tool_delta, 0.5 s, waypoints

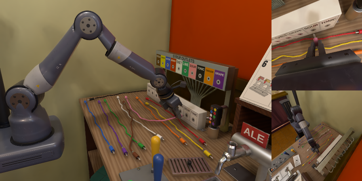R 198 403 827, 47 86 20, 39 0 -92, 13. Base. Camera 1335, 0 32 95, 100 0 0

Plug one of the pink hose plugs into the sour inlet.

R508499504501500500487 B500500500
